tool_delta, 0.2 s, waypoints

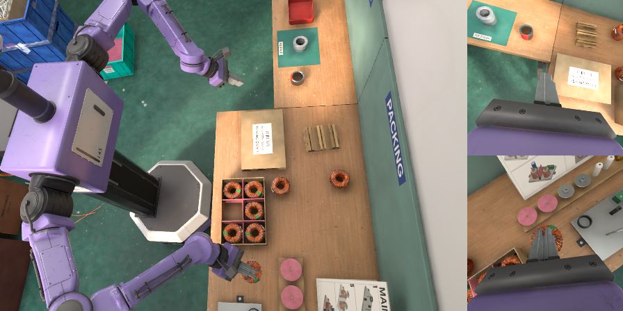R -116 1037 0, 62 72 -31, -45 0 -89, 4. L -141 987 664, 64 76 2, 3 0 -100, 0. Base. Camera 1165, -15 92 35, 99 16 0

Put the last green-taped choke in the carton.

R445420434500500501504 L500500500 B500500500
